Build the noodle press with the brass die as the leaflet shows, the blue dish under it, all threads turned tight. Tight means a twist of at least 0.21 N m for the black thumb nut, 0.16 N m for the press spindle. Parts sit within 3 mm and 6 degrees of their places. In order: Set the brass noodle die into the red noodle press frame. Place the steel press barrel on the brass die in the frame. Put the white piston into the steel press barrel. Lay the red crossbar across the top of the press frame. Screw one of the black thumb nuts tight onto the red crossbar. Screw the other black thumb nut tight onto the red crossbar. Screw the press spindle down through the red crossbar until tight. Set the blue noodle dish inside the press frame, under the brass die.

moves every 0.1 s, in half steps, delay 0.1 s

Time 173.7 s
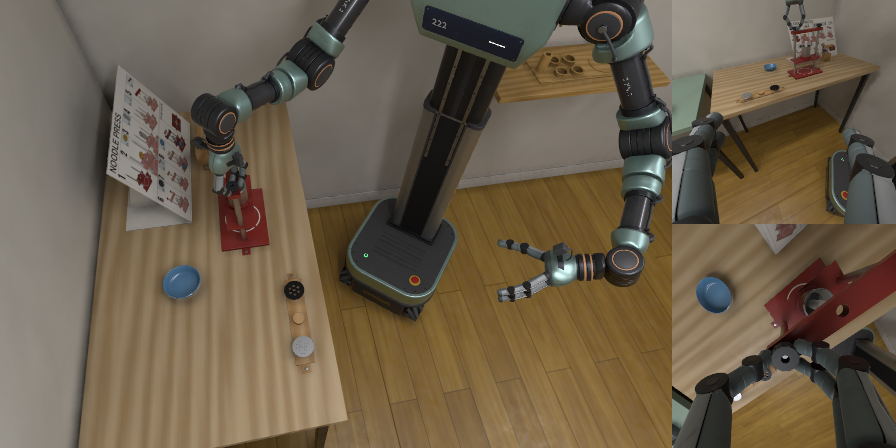C557 R449720417500600500538500593023t500479645i512520647m488519647e496677480 L612725367410541517523511597126t500575645i512426647m488426647e691678429

R501498504499408501500t500497500i500503500m500503500
R503498503500392500500m500503500
R503498503500388500500m500503500
R503498503499386501500i500501500
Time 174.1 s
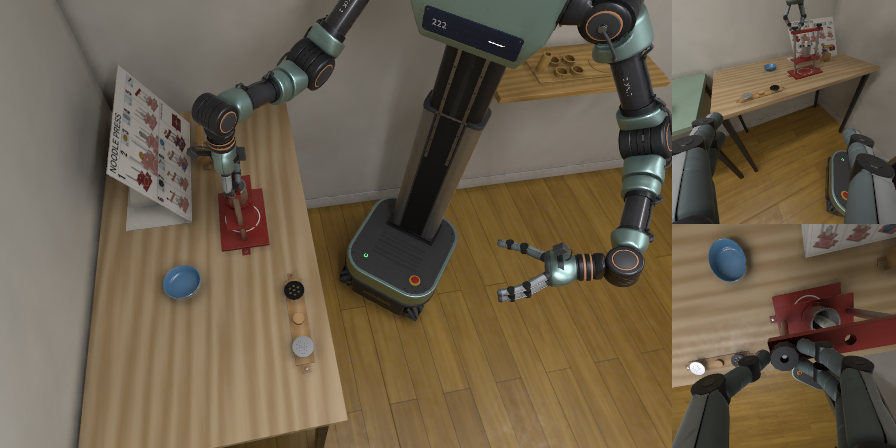C557 R450720417500600500475500597029t500476645i512523647m488522647e496677481 L612725367410541517523511597126t500575645i512426647m488426647e691678429

R501498504499388501500t500499500
R501496504500390500500i500501500
R500498506500388500500
R500498506500386500500
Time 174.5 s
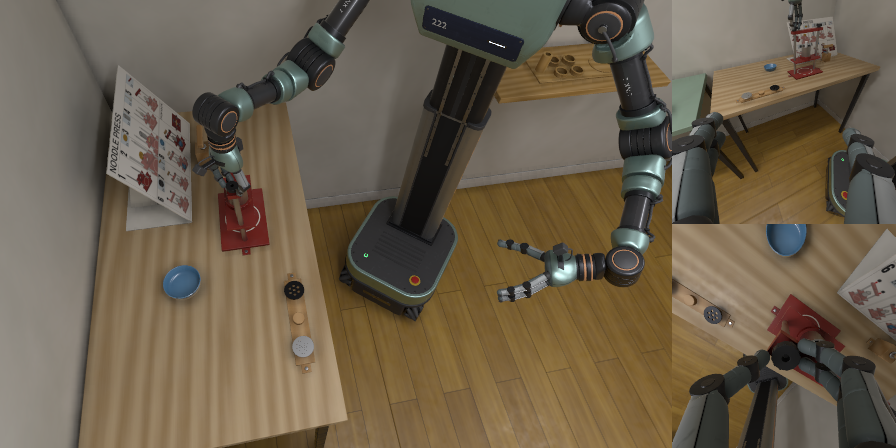C557 R450720418500600500414500550031t500475645i512524647m488524647e496677481 L612725367410541517523511597126t500575645i512426647m488426647e691678429

R499498504500386500500
R500498503499390501500
R500498503499388501500
R500498506500386500500
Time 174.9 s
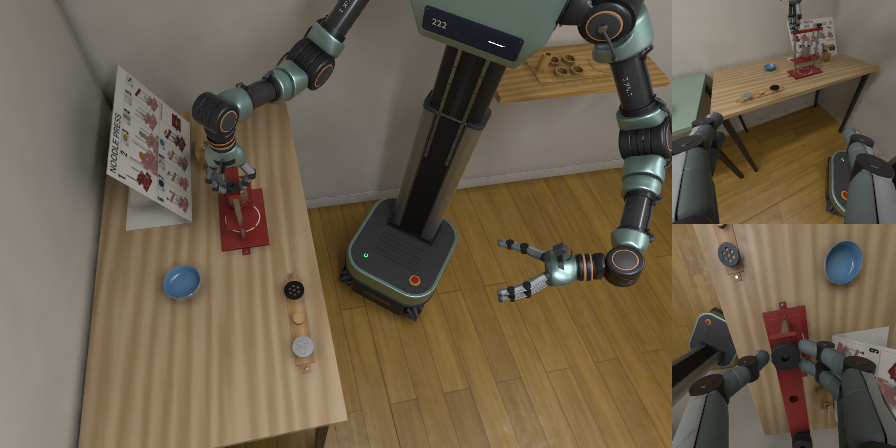C557 R450720418500600500402500483031t500475645i512524647m488524647e496677481 L612725367410541517523511597126t500575645i512426647m488426647e691678429

R499498504500388500500
R499498504500390500500
R499498504500386500500
R499498501500386500500
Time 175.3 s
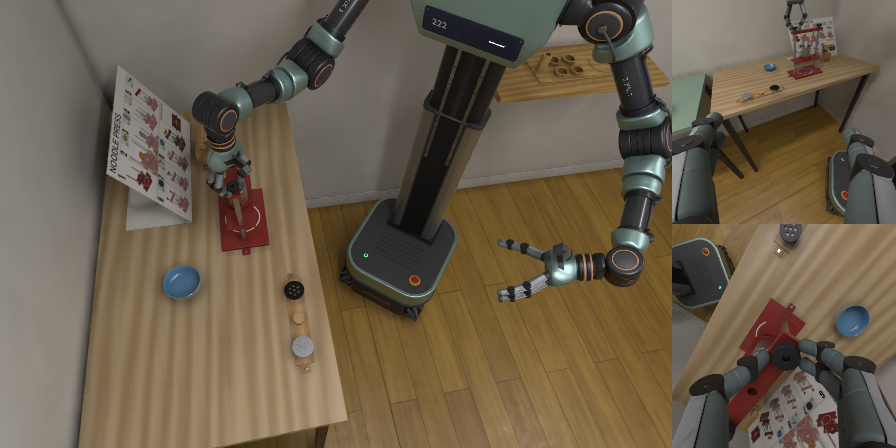C557 R450720418500600500444500417031t500475645i512524647m488524647e496677482 L612725367410541517523511597126t500575645i512426647m488426647e691678429

R499498501500386500500
R499498501499388501500
R499498501499386501500
R499498501500386500500
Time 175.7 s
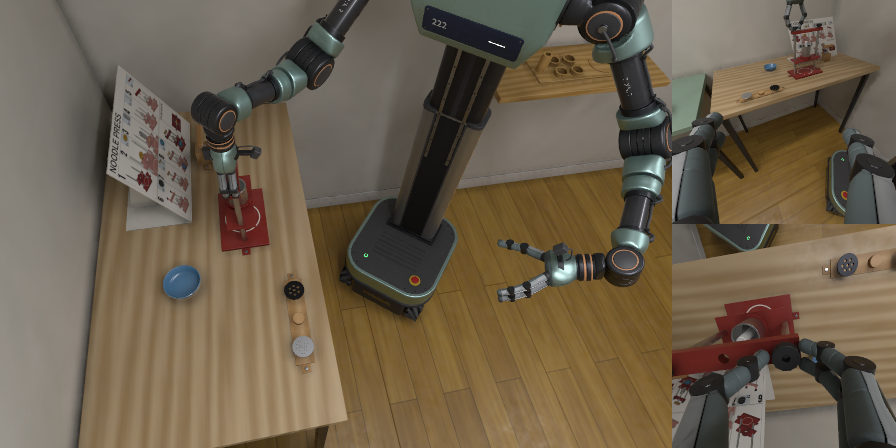C557 R449720418500600499530499405031t500475645i512524647m488524647e495677482 L612725367410541517523511597126t500575645i512426647m488426647e691678429

R499498501500386500500
R500498500500388500500
R501498501499388501500
R501498501499386501500
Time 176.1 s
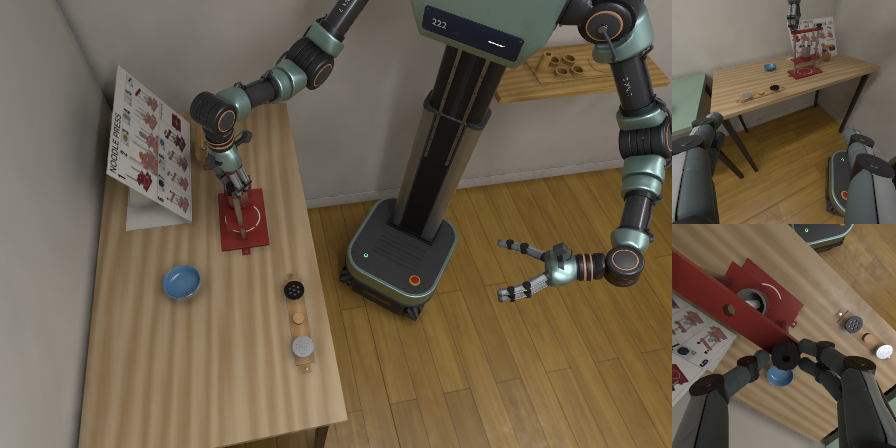C557 R449720418500600500589500455031t500475645i512524647m488524647e495677481 L612725367410541517523511597126t500575645i512426647m488426647e691678429

R501498501500386500500
R500498500500388500500
R501498501500390500500
R501498501499406501500
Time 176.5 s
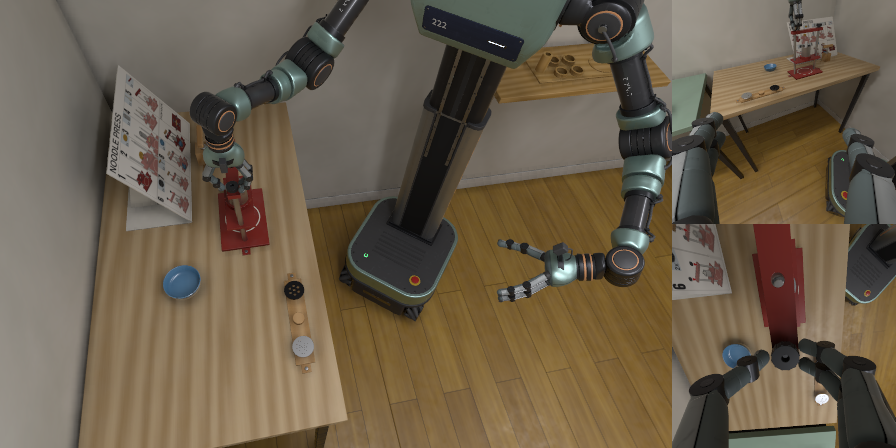C557 R449720417500600500595500533031t500475645i512524647m488524647e495677481 L612725367410541517523511597126t500575645i512426647m488426647e691678429

R501498501499424501500
R501498501500456500500
hold
hold
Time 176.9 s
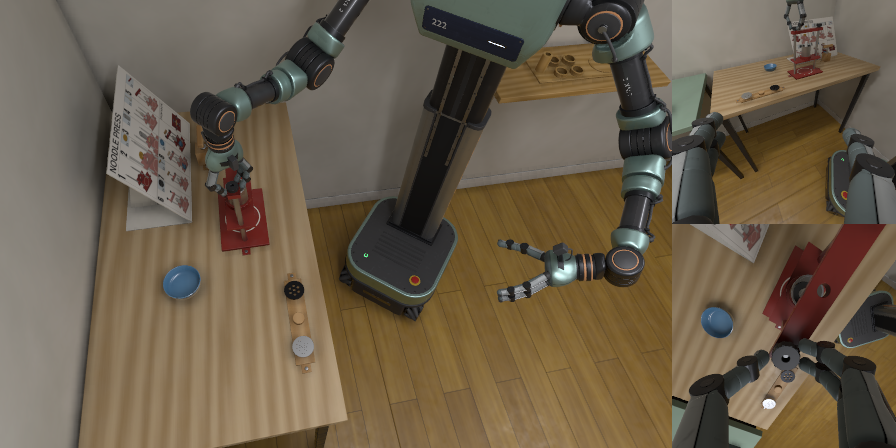C557 R449720417500600499572500570031t500475645i512524647m488524647e495677481 L612725367410541517523511597126t500575645i512426647m488426647e691678429

hold
Rt500505500i500495500m500494500
R501498504500502500500
R501498504500506500500t500505500i500495500m500494500
R500500503500518500500t500500501i500494500m500494500
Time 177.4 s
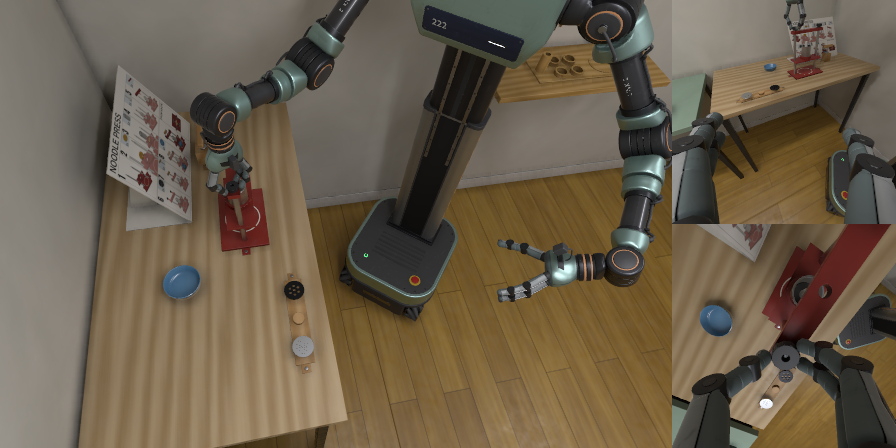C557 R449720417500600500571500570024t500479646i512521647m488520647e495677481 L612725367410541517523511597126t500575645i512426647m488426647e691678429

R500500503500554500500t500505499i500496499m500496499
R499498504500590500500t500515494i500489496m500489495
R499498504500610500500t500525489i500483493m500482492
R499498504500614500500t500527487i500482492m500480491
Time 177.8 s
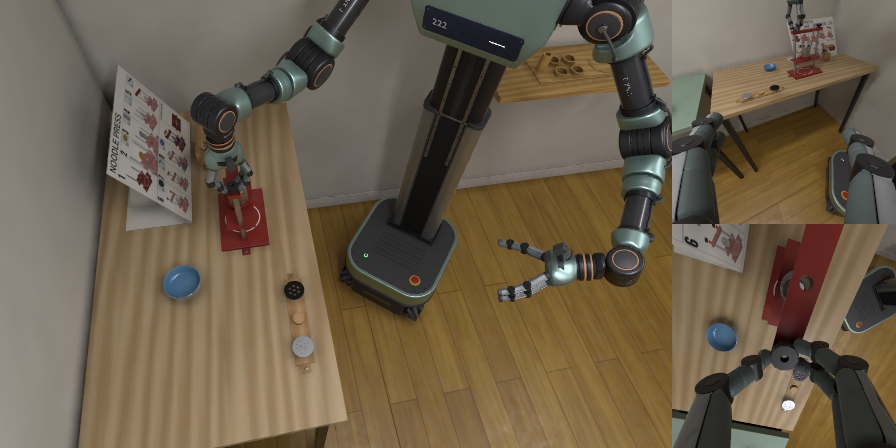C557 R449720417500600500594500533020t500480645i512518646m488517647e495677481 L612725367410541517523511597126t500575645i512426647m488426647e691678429

R499498504500616500500i500481492m500479491
R500498506500616500500
R500496506500614500500
R501496504500614500500
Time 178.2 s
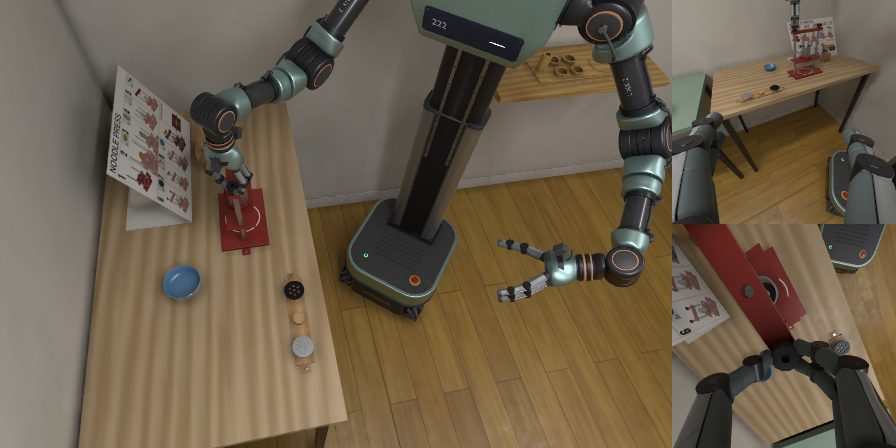C557 R449720418500600500593500462019t500481645i512518646m488517646e495677481 L612725367410541517523511597126t500575645i512426647m488426647e691678429

R501498504500614500500
R501498504500614500500
R501496504500614500500
R501496504500614500500
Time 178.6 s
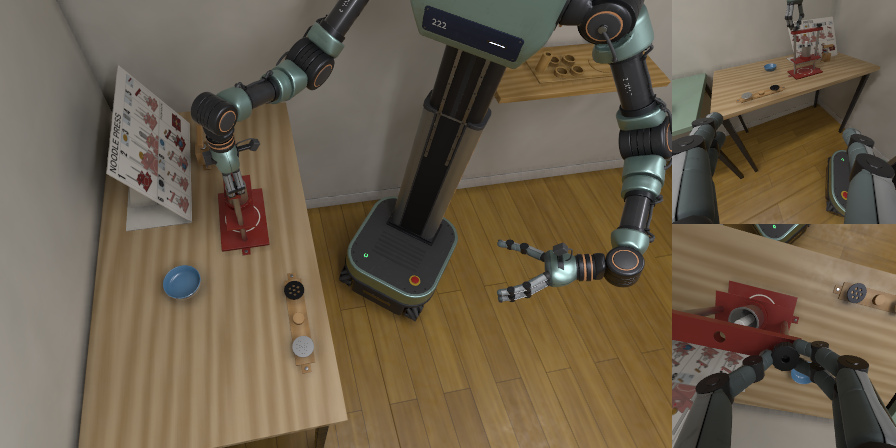C557 R449720418500600500528500404019t500481645i512518646m488517646e495677481 L612725367410541517523511597126t500575645i512426647m488426647e691678429

R501498504500616500500
R501498504500614500500
R503496503500614500500
R503496503500616500500
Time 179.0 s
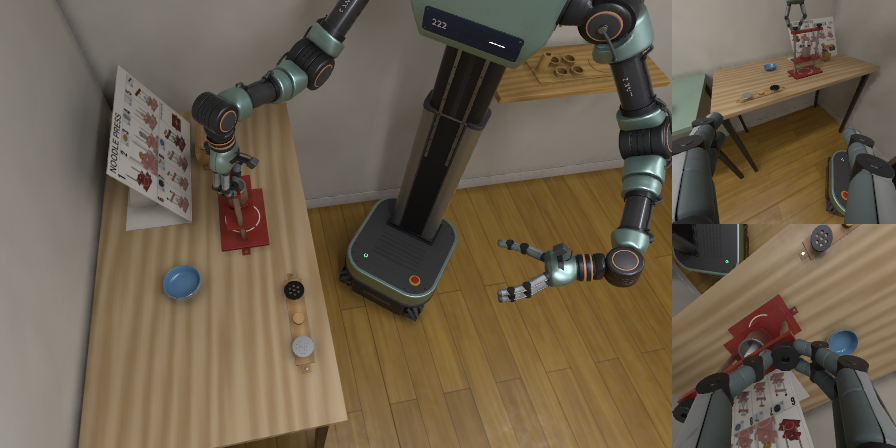C557 R449720418500600500450500414019t500481645i512518646m488517646e496677481 L612725367410541517523511597126t500575645i512426647m488426647e691678429

R503498503499614499500
R503498503499616499500
R503496503500614500500
R503496503501612499500
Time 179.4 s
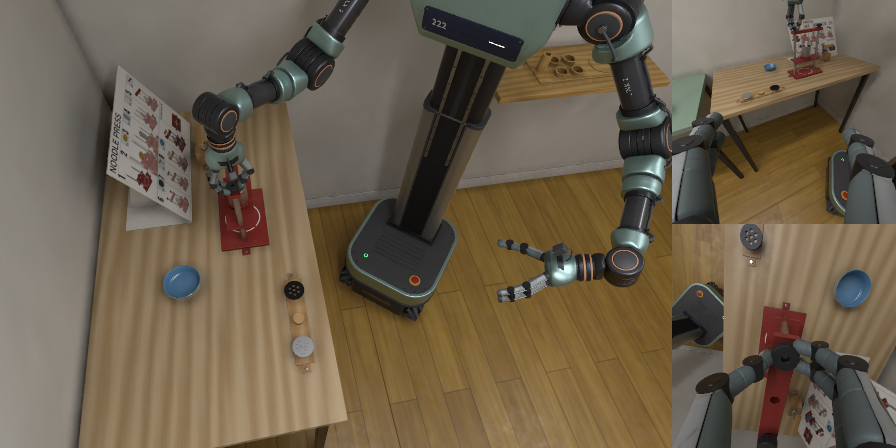C557 R450720418500600499403500478019t500481645i512518646m488517646e496678482 L612725367410541517523511597126t500575645i512426647m488426647e691678429

R501498501501614499500
R501496501499614499500
R501496501500614500500
R501498501500614500500
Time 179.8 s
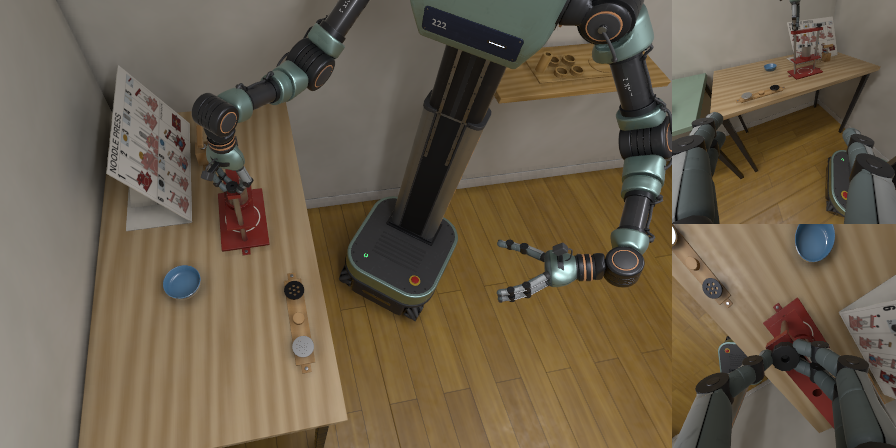C557 R450720417500600499417500555019t500481645i512518646m488517646e496677481 L612725367410541517523511597126t500575645i512426647m488426647e691678429

R501496501500614500500
R501496501499614499500
R500498503499614499500
R500496503500610500500
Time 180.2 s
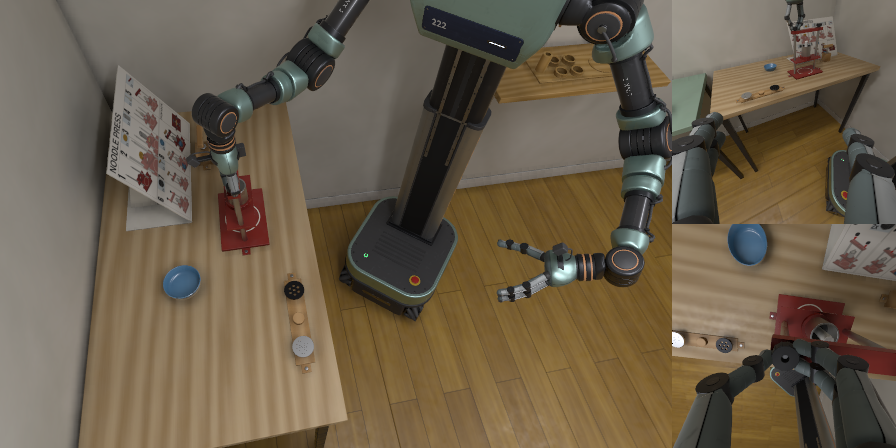C557 R449721417500600500472500596019t500481645i512518646m488517646e496677481 L611725367410541517523511597126t500575645i512426647m488426647e691678429

R500496503500594500500
R500496503500568500500
R500496503500538500500
hold
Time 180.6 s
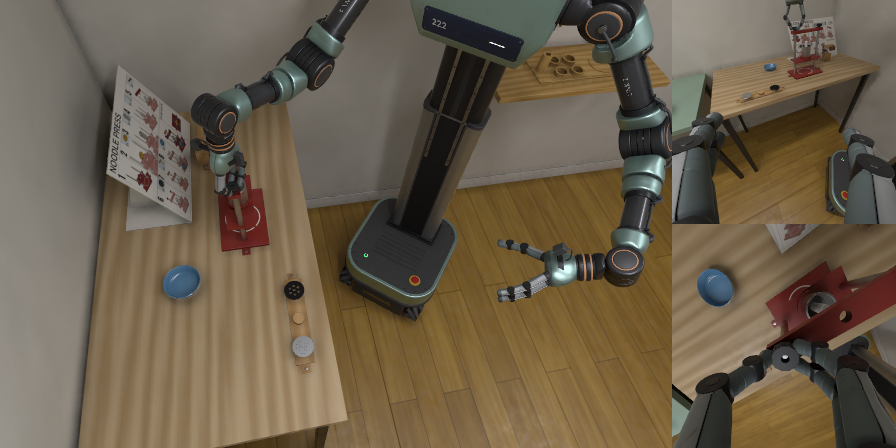C557 R449721417500600500540500591019t500481645i512517646m488517646e496677481 L612725367410541517523511597126t500575645i512426647m488426647e691678429

hold
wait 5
Rt500514495i500490497m500489497
Rt500499500i500499500m500499500
R501494501499490501500t500499500i500501500m500501500
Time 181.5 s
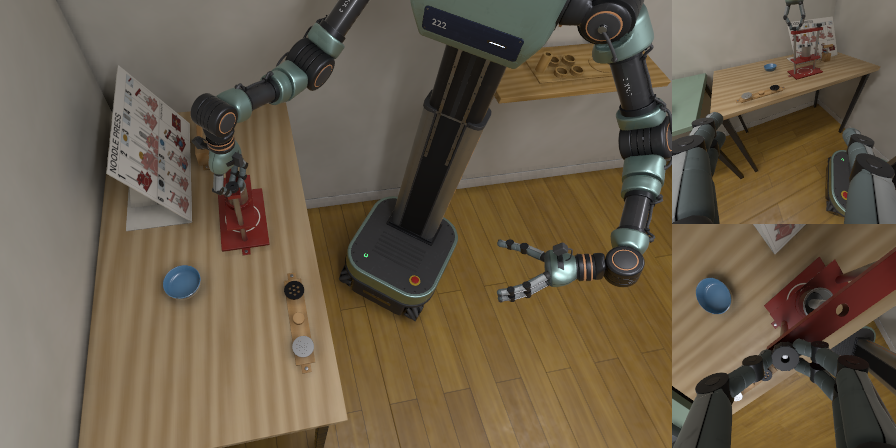C557 R449720417500600500542500591021t500480645i512518647m488518647e496677480 L612725367410541517523511597126t500575645i512426647m488426647e691678429

R501496501499474501500t500498500i500502500m500502500
R501498501500442500500t500497499i500503499m500503499
R503498503500410500500i500503499m500503499
R503498503500392500500t500497500m500503500
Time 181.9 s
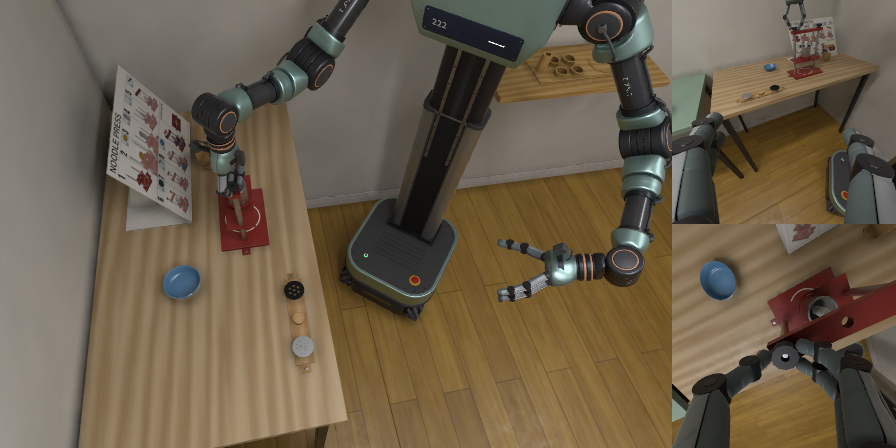C557 R449720417500600500505500600028t500477645i512522646m488521646e496677480 L612725367410541517523511597126t500575645i512426647m488426647e691678429

R501498504500388500500t500499500m500503500
R501498504500388500500
R501498504500390500500
R503498506500386500500t500499500
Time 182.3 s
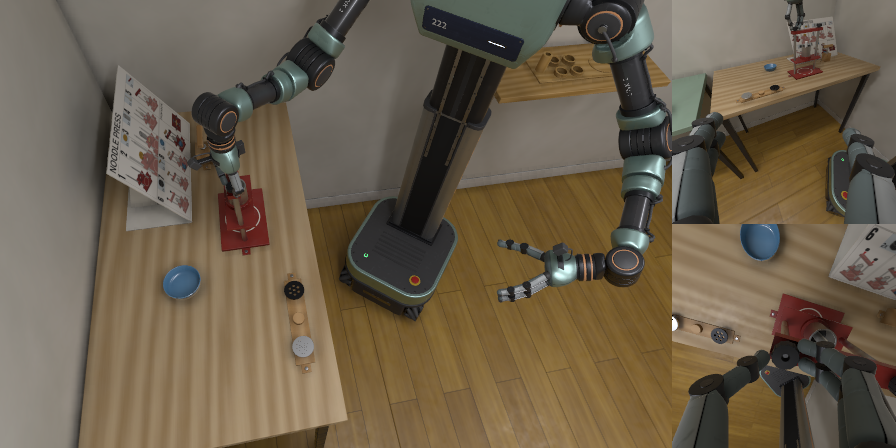C557 R450720417500600500432500573031t500476645i512523646m488524647e496677481 L612725367410541517523511597126t500575645i512426647m488426647e691678429

R501498504500388500500i500501500
R501498504500386500500
R501498504500388500500
R500498506500388500500
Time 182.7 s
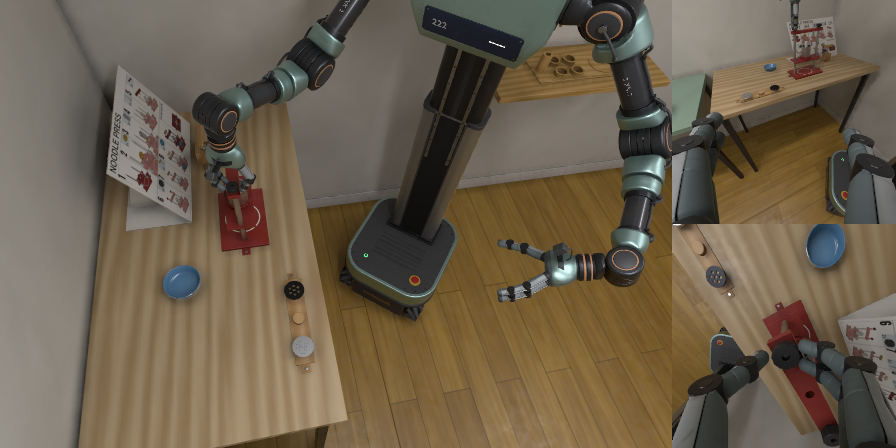C557 R450720418500600500401500512032t500475645i512524646m488524647e496677481 L612725367410541517523511597126t500575645i512426647m488426647e691678429

R499498504500390500500
R499498504500388500500
R499498504500390500500
R499498504500388500500
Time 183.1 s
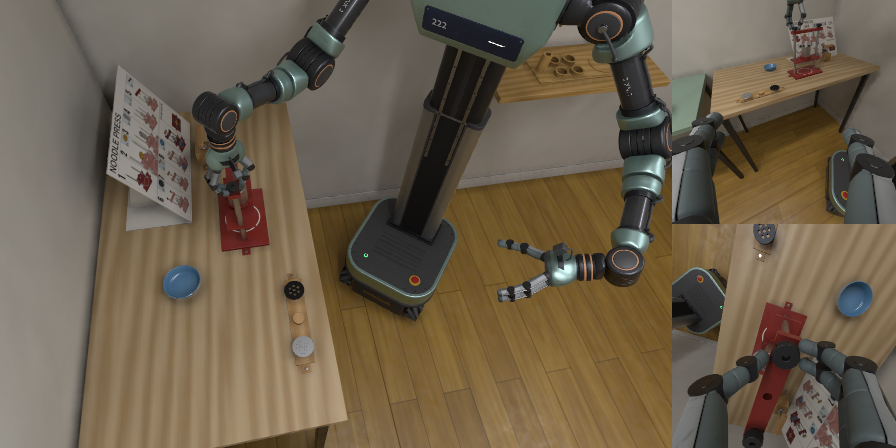C557 R450720418500600500428500430032t500475645i512524646m488524647e496677481 L612725367410541517523511597126t500575645i512426647m488426647e691678429

R500498503499388499500
R499498501499388499500
R497498503499386501500
R497498503499386501500
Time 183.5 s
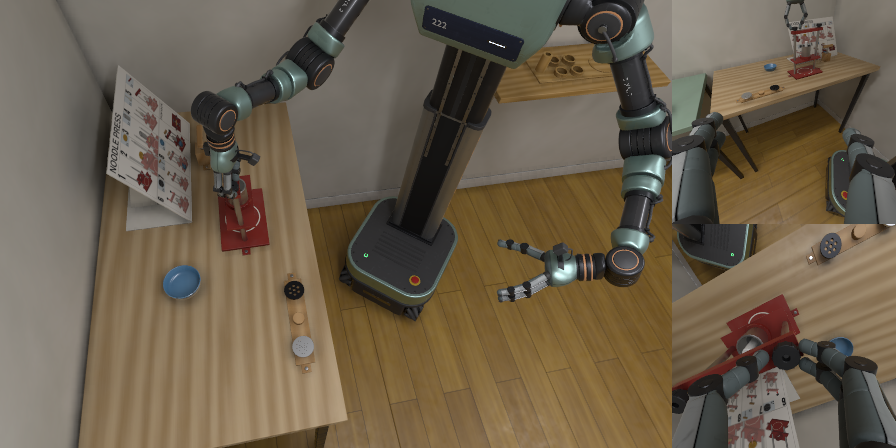C557 R449720418500600500500500400032t500475645i512524646m488524647e495677481 L612725367410541517523511597126t500575645i512426647m488426647e691678429

R500498503500386500500
R500498500500388500500
R500498500500388500500
R500498500499388501500
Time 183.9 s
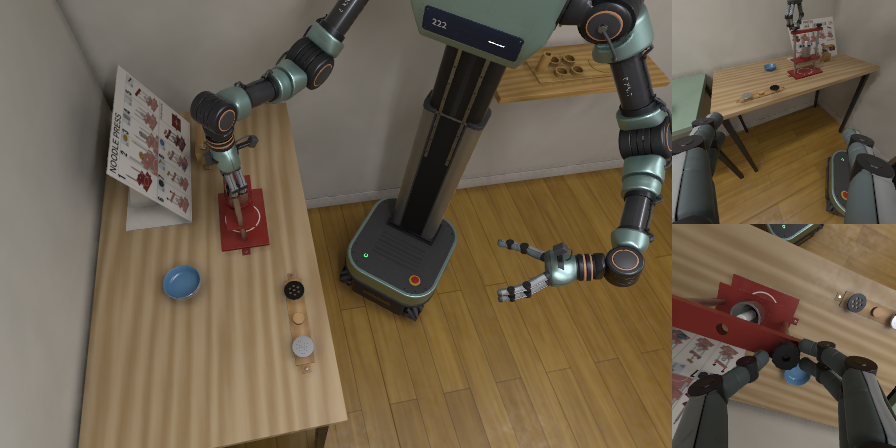C557 R449720418500600500572500431032t500475645i512524646m488524647e495677481 L612725367410541517523511597126t500575645i512426647m488426647e691678429

R500498500499388501500
R501498501500390500500
R501498501500390500500
R501498501500386500500
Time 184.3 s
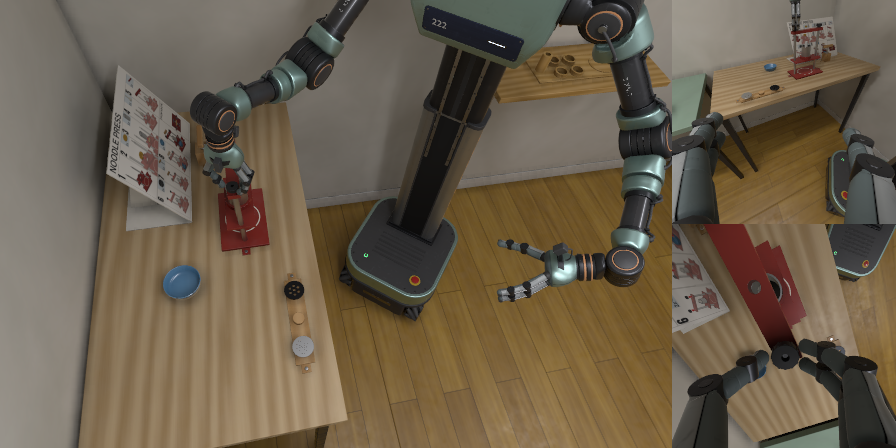C557 R449720417500600500600500493032t500475645i512524646m488524647e495677481 L612725367410541517523511597126t500575645i512426647m488426647e691678429

R501498501499390501500
R501498501499406501500
R501498501500424500500
R501498501500456500500
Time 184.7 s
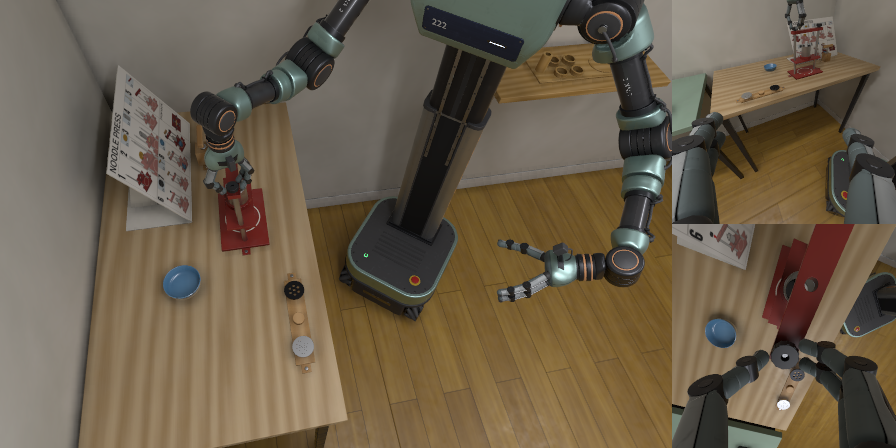C557 R449720417500600499580500560032t500475645i512524646m488524647e495677481 L612725367410541517523511597126t500575645i512426647m488426647e691678429

hold
hold
R500498503
hold
hold
R500500503
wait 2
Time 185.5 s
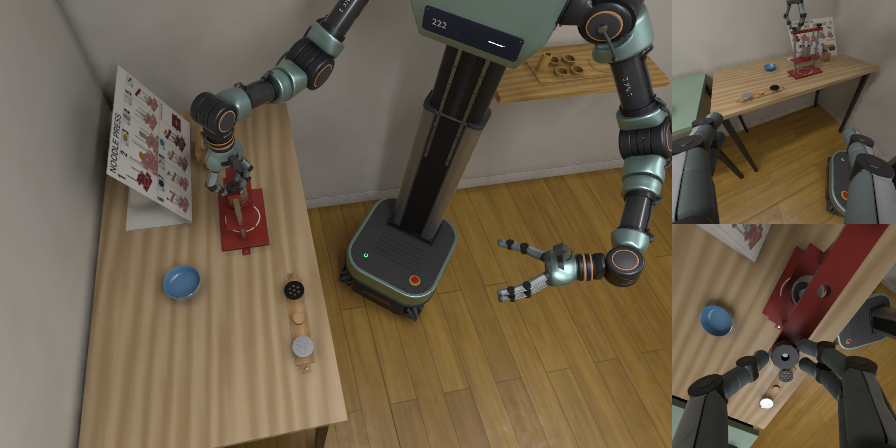C557 R449720417500600500571500570032t500475645i512524646m488524647e495677481 L612725367410541517523511597126t500575645i512426647m488426647e691678429

hold
Rt500504500i500496500m500495500
R500498503500502500500
R500498503500506500500m500495500
R500498503500518500500t500504500i500496500m500495500
R499498504500554500500m500499500
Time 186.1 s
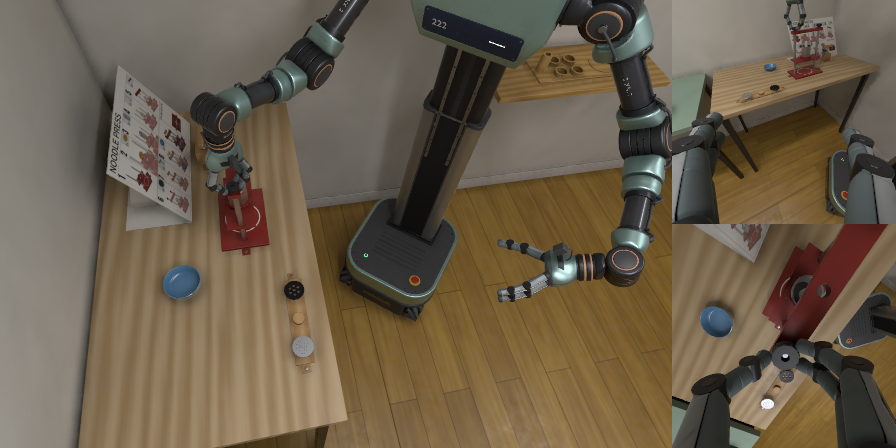C557 R449720417500600500573500568025t500478645i512521646m488520647e495677481 L612725367410541517523511597126t500575645i512426647m488426647e691678429

R499498504500592500500t500503499i500498500m500497499
R499500504500612500500t500512495i500491497m500489496
R499500504500614500500t500521490i500484494m500481492
R500498506500614500500t500524489i500482493m500479492
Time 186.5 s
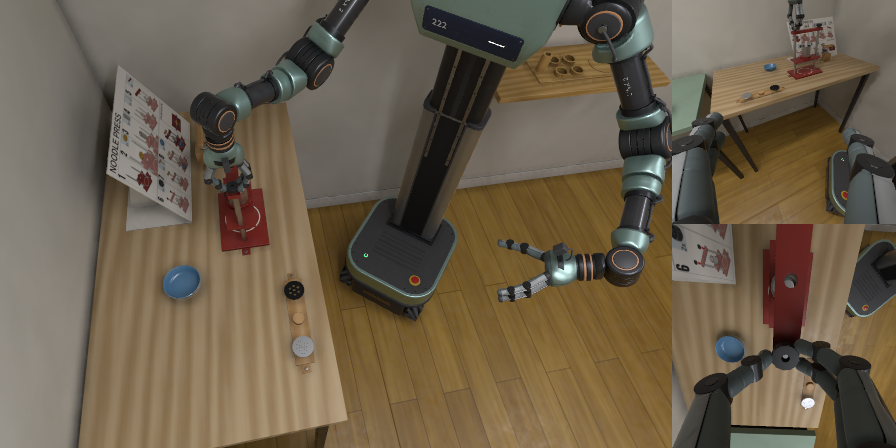C557 R449720418500600500599500510021t500481644i512519646m488519646e495677481 L612725367410541517523511597126t500575645i512426647m488426647e691678429

R501498504500614500500i500482493m500479492
R501498504500618500500
R501498504500616500500
R501498504500614500500
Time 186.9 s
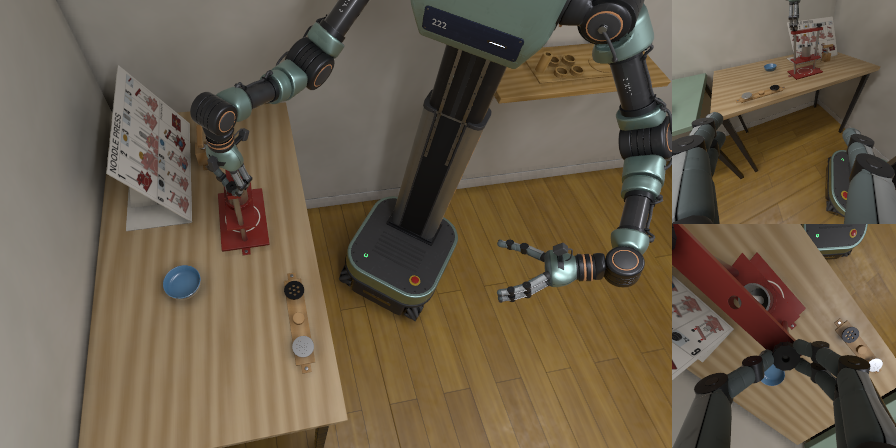C557 R449720418500600500575500434019t500482644i512518646m488518646e495677481 L612725367410541517523511597126t500575645i512426647m488426647e691678429

R501498504500616500500
R501498504500616500500
R501498504500616500500
R501498504500616500500
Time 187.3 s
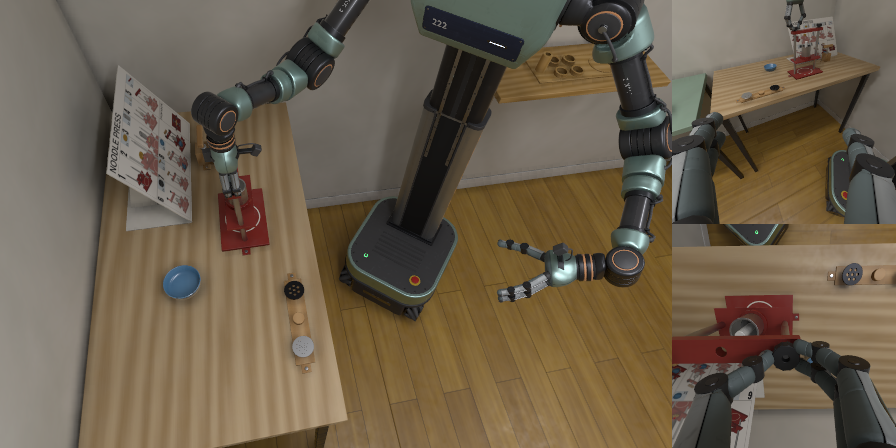C557 R449720418500600500503500400019t500482644i512518646m488518646e496677481 L612725367410541517523511597126t500575645i512426647m488426647e691678429

R501498504500616500500
R501498504500616500500
R501498504499616499500
R501498504499614499500
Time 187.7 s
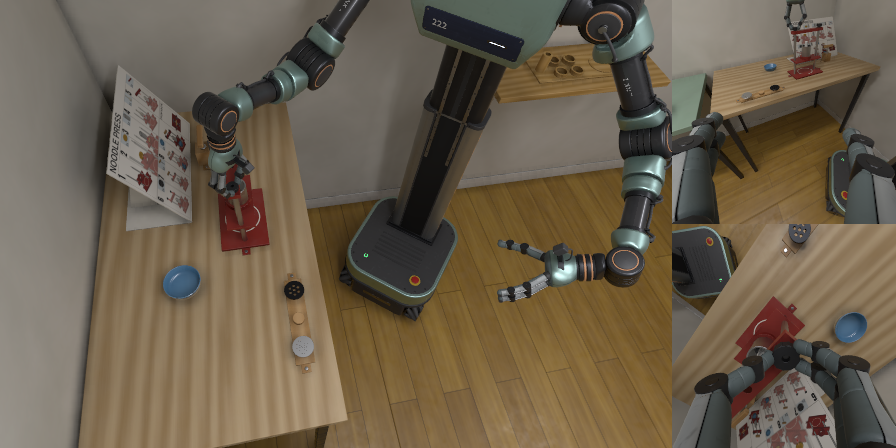C557 R450720418500600500429500430019t500482644i512518646m488518646e496678482 L612725367410541517523511597126t500575645i512426647m488426647e691678429

R500498503500616500500
R500498503501616499500
R500498503501610499500
R500498503500594500500
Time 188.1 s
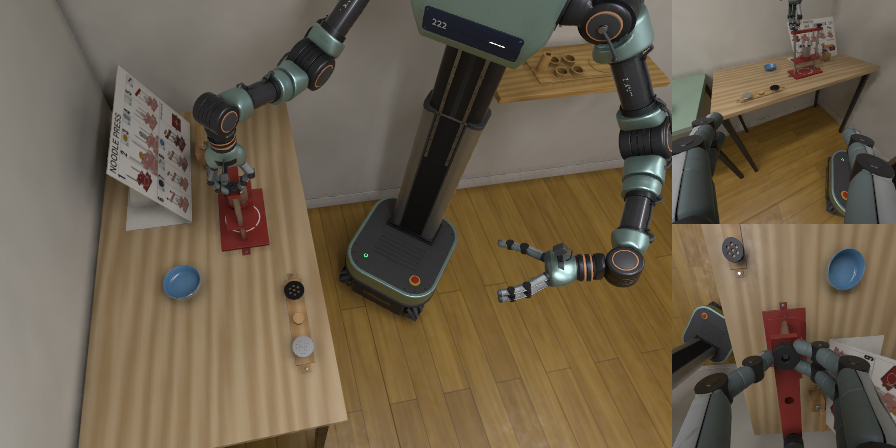C557 R450720418500600500400500494019t500482644i512518646m488518646e496677481 L612725367410541517523511597126t500575645i512426647m488426647e691678429

R501498504500570500500
R501498504500540500500
hold
hold
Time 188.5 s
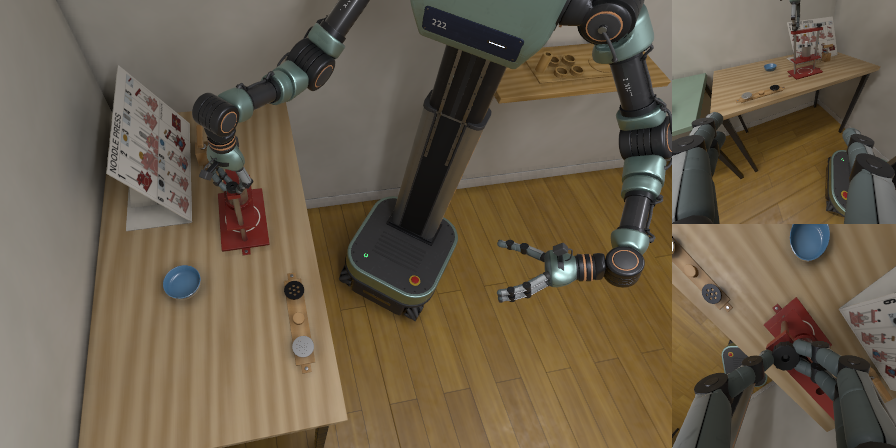C557 R450720417500600500411500545019t500481644i512518646m488518646e496677481 L612725367410541517523511597126t500575645i512426647m488426647e691678429

hold
R501498504499530499500
R501498504499558499500
R501498504500546500500
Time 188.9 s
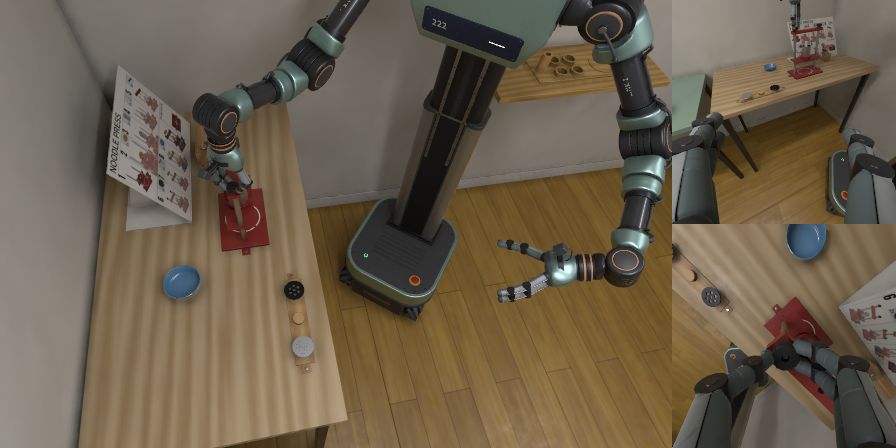C557 R450720417500600500417500556019t500481644i512518646m488518646e496677481 L612725367410541517523511597126t500575645i512426647m488426647e691678429

R501498504500520500500
hold
hold
R501498504500532500500
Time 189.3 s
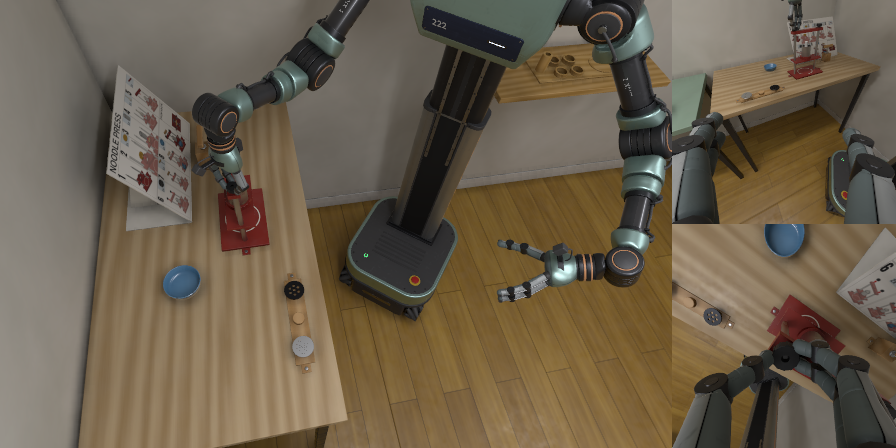C557 R450720417500600500426500568019t500481644i512517646m488518646e496677481 L612725367410541517523511597126t500575645i512426647m488426647e691678429

R501498504500558500500
R501498504499546499500
R501498504499520499500
hold
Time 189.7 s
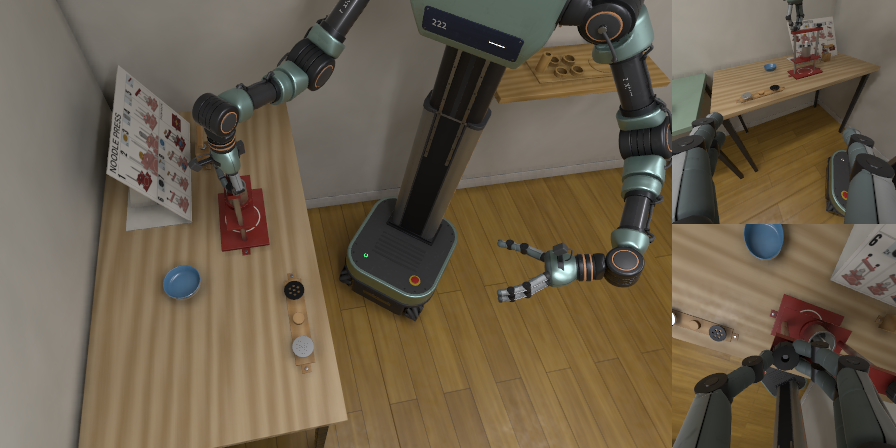C557 R449720417500600499447501585019t500481644i512517646m488518646e496677481 L612725367410541517523511597126t500575645i512426647m488426647e691678429

hold
R501498504501532499500
R500498503501558499500
R500498503500548500500
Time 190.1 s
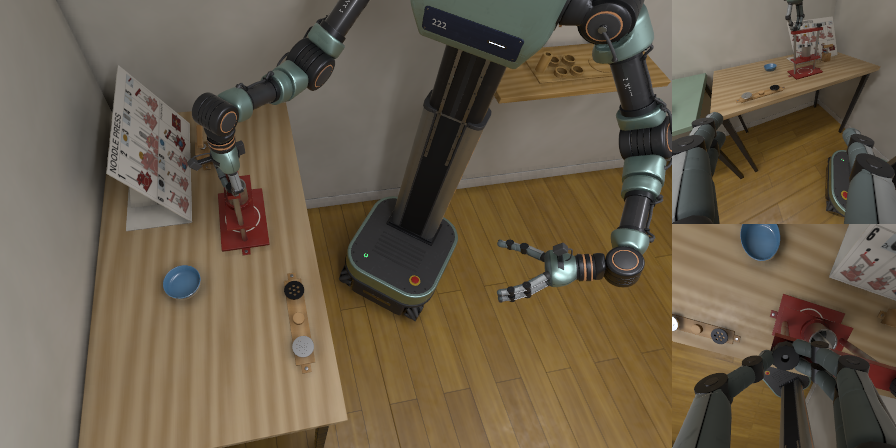C557 R449720417500600500459500591019t500481644i512517646m488518646e496677481 L612725367410541517523511597126t500575645i512426647m488426647e691678429

R501498504500522500500
Ri500485494m500478491
hold
R506498503500506500500
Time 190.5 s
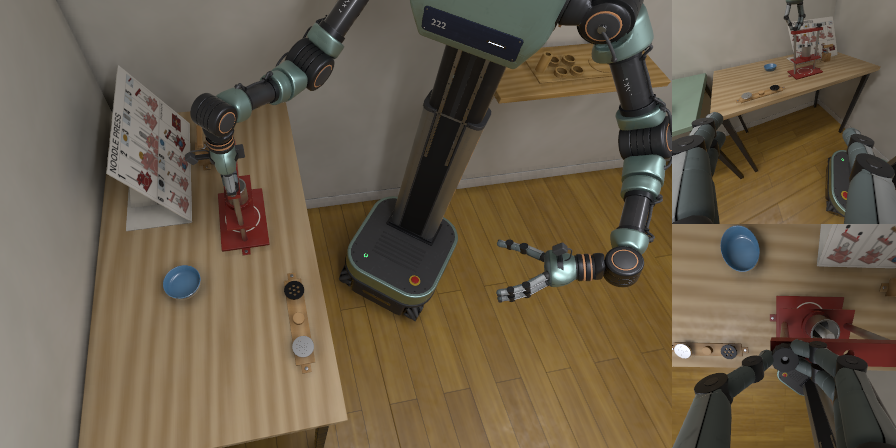C557 R449720417500600500474500596019t500481644i512515645m488519647e496677481 L611725367410541517523511597126t500575645i512426647m488426647e691678429

R506498503499532499500
R504498504499554499500
R507498504499544499500
Ri500489495m500476490
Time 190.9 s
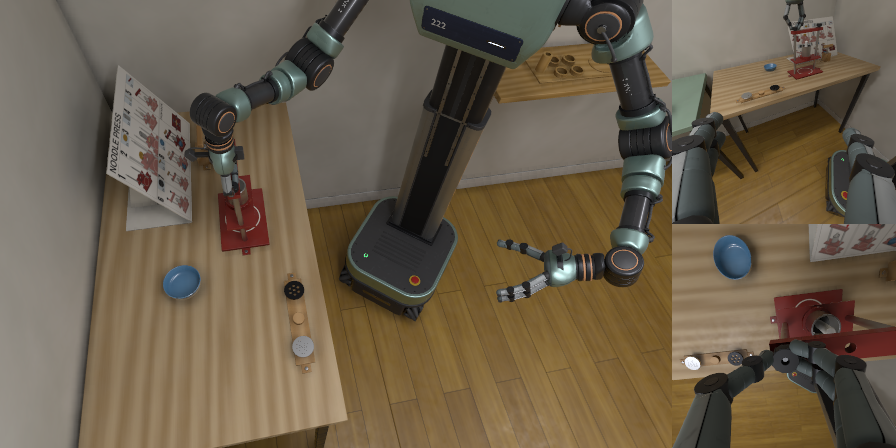C557 R448720417500600499497501600018t500481644i512512645m488520647e495677481 L611725367411541517523511597126t500575645i512426647m488426647e691678429

hold
Ri500493496
R513498502501500499500t500518493i500494498m500481493
Rt500506498i500498499m500493498
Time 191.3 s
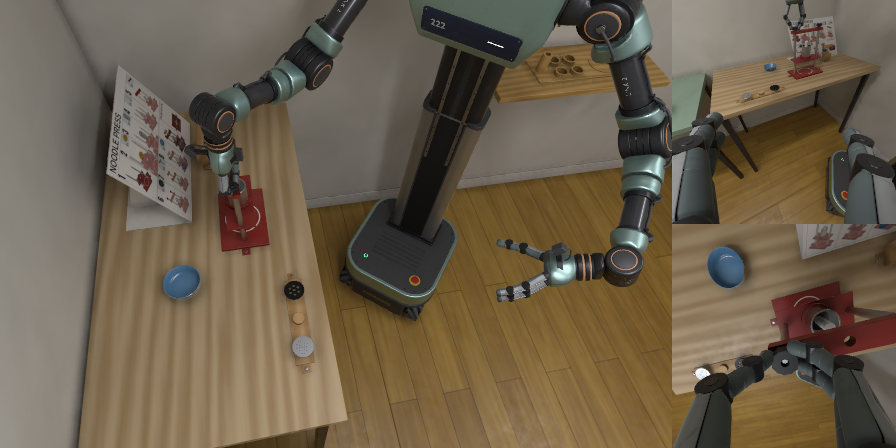C557 R448720417500600500501500600017t500481644i512511644m488520647e495677481 L611725367411541517523511597126t500575645i512426647m488426647e691678429

R513496502t500499500i500501500m500501500
Rt500498500i500502500m500502500
Rt500497500i500503500m500503500
Rt500497500i500503500m500504500
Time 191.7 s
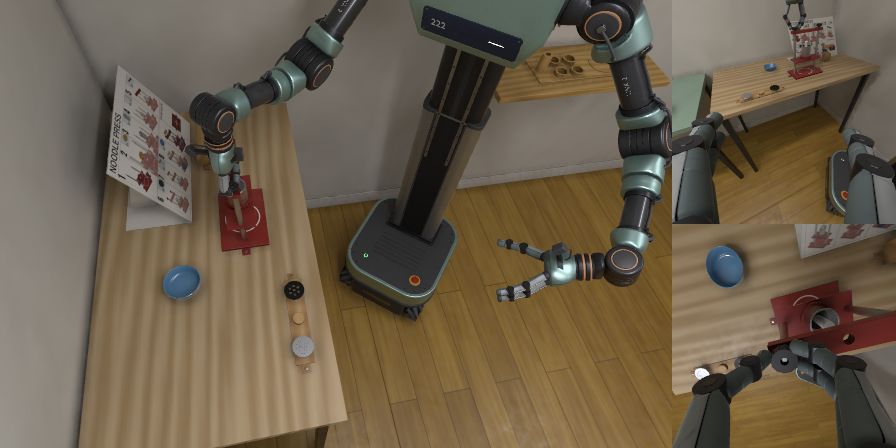C557 R449720417500600500502500600024t500477645i512516645m488522647e495677481 L611724367411541517523511597126t500575645i512426647m488426647e691678429

Rt500495500i500509500m500504500
Rt500495500i500511500
Rt500498501i500511501
Ri500505501
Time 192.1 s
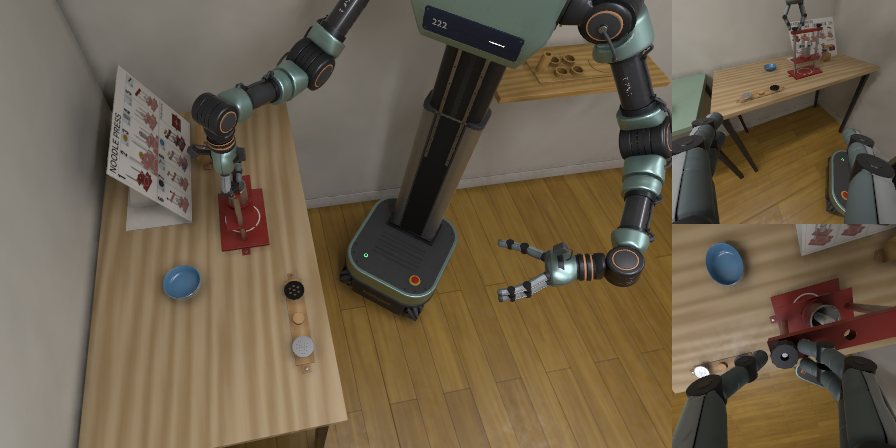C557 R450720417500600500501500600036t500473645i512526646m488526647e496677480 L612725367410541517523511597126t500575645i512426647m488426647e691678429

Ri500500501
hold
R500494503
R499476504499498501500
R496456504499494501500
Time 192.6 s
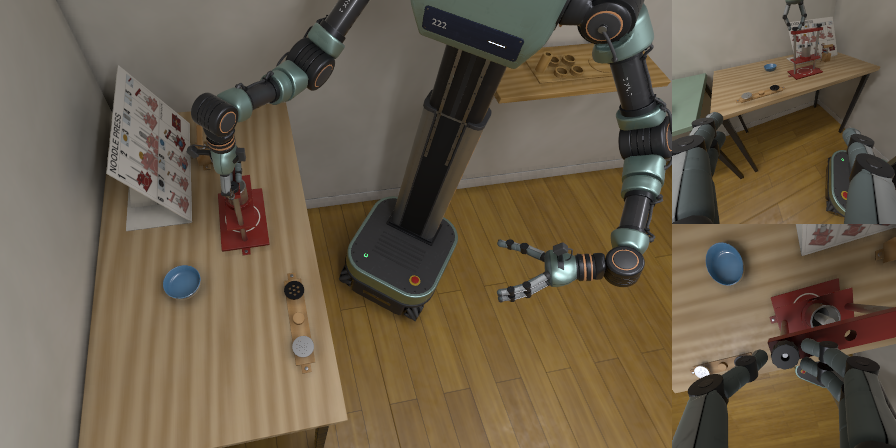C557 R450720417500600500501500600036t500473646i512527647m488526647e496677480 L612725367410541517523511597126t500575645i512426647m488426647e691678429

R489452505500482500500
R479458510499472499500
R469470519497464500500
R463484530497462500500
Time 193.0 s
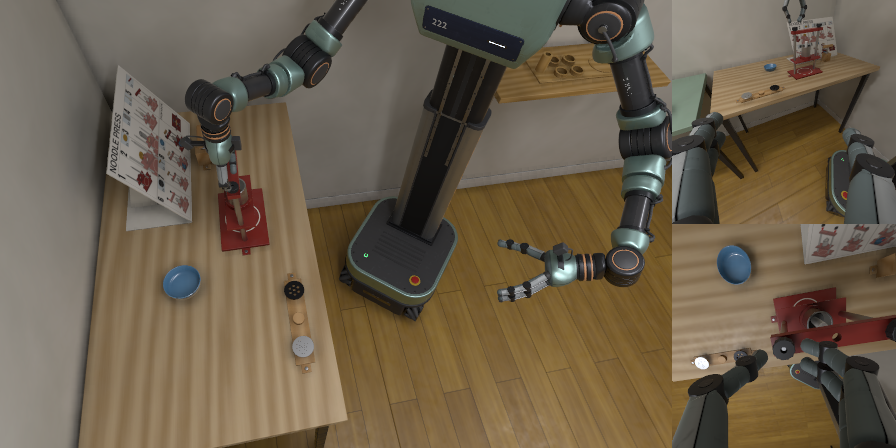C557 R446711418500600499486501599036t500473646i512526647m488526647e491674481 L612725367410541517523511597126t500575645i512426647m488426647e691678429

R457496542499460501500
R452504549499460501500
R452514554499462501500
R454520561499462501500
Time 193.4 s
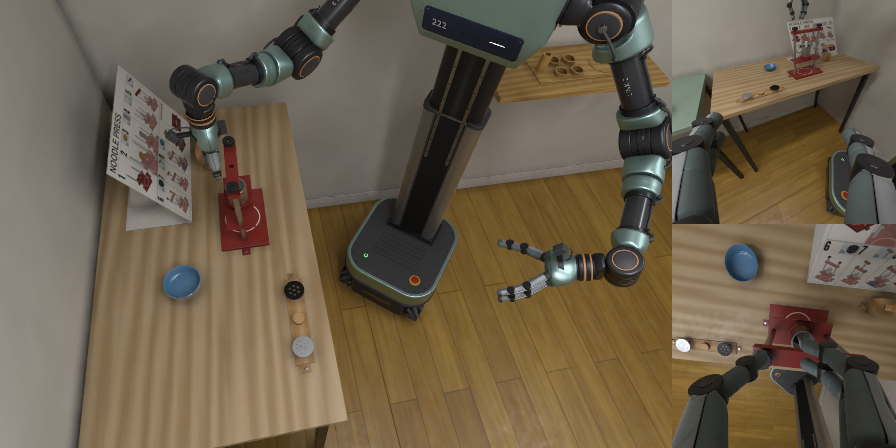C557 R437711426500600498459502591036t500473646i512526647m488526647e485672489 L612725367410541517523511597126t500575645i512426647m488426647e691678429

R455526566499462501500
R454530570499462501500
R453534573499460501500
R455538577499460501500
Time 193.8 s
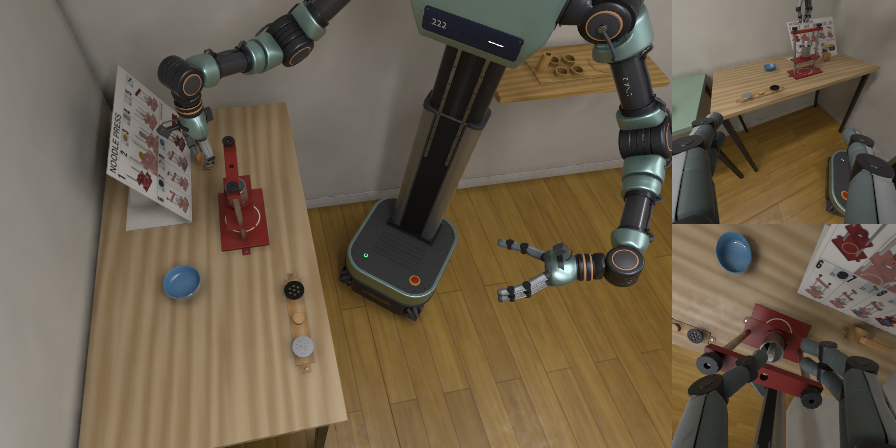C557 R429716438500600497439502579036t500473646i512526647m488526647e482672497 L612725367410541517523511597126t500575645i512426647m488426647e691678429

R460540577499462501500
R463540577500462503500
R468540579500460503500
R470538576501460501500
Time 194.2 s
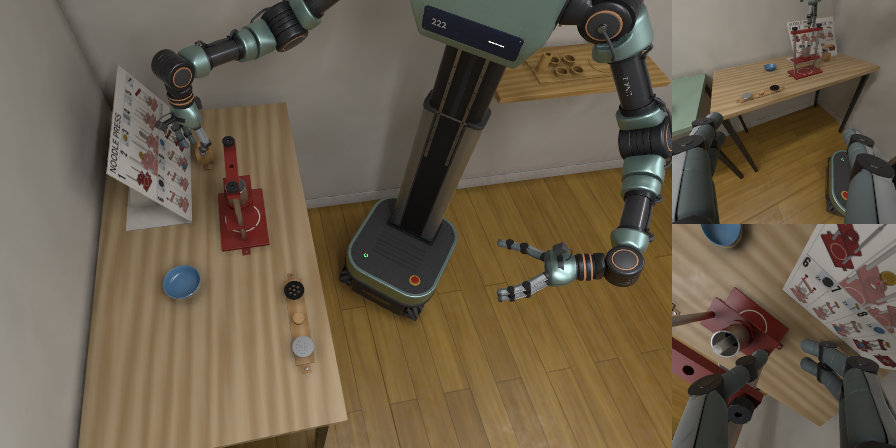C557 R419725455500600496417502555036t500473646i512526647m488526647e478670512 L611724367410541517523511597126t500575645i512426647m488426647e691678429

R475540577501460501500
R477538575501462501500
R482538576501462501500
R485536573501462501500
